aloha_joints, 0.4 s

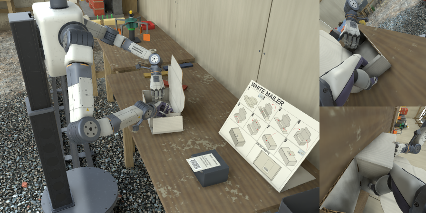R joints -18 39 -15 113 40 -21 -83, 465 -244 38, 82 -19 -54, 18 98 -7, 6, tips 14 33 124, 21 55 125, 3 53 125, -13 50 122, -28 53 109. L joints 59 19 -87 70 102 -57 -74, 489 -11 19, 0 -1 -100, 37 93 -1, 3, tips 14 -34 123, 19 -52 126, 5 -51 125, -12 -57 120, -27 -49 109. Torso joints 762. Base. Camera -138 -1381 883, 37 77 -52, 90 -43 1
[1.025, 0.337, -1.524, 1.227, 1.781, -0.999, -1.295, 0.04, 0.014, -0.034, 0.123, 0.019, -0.052, 0.126, 0.005, -0.051, 0.125, -0.012, -0.057, 0.120, -0.027, -0.049, 0.109, -0.310, 0.689, -0.262, 1.969, 0.699, -0.374, -1.445, 0.06, 0.014, 0.033, 0.124, 0.021, 0.055, 0.125, 0.003, 0.053, 0.125, -0.013, 0.050, 0.122, -0.028, 0.053, 0.109, 0.762, 0.000, 0.000, 0.000]

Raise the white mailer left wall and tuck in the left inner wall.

[1.025, 0.335, -1.524, 1.224, 1.780, -0.999, -1.298, 0.00, 0.015, -0.059, 0.112, 0.020, -0.032, 0.116, 0.004, -0.044, 0.120, -0.012, -0.057, 0.120, -0.027, -0.049, 0.109, -0.298, 0.690, -0.235, 2.028, 0.692, -0.469, -1.393, 1.00, 0.015, -0.012, 0.123, 0.022, 0.103, 0.125, 0.004, 0.100, 0.126, -0.012, 0.098, 0.123, -0.029, 0.099, 0.105, 0.763, 0.000, 0.000, 0.000]
